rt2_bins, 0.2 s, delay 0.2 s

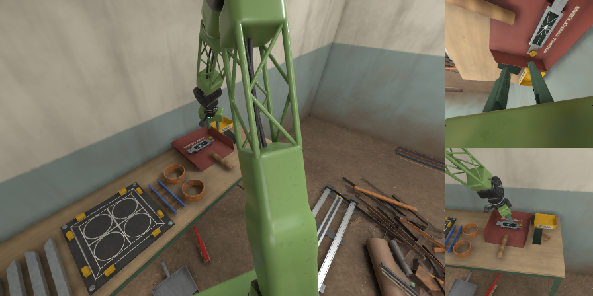R 801 -66 986, 29 -18 -94, 54 84 1, 36. Base. Camera 21 166 1523, 73 -26 -64, -34 -94 0

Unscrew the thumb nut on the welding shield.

0 136 127 120 138 129 82 167 128 128 128
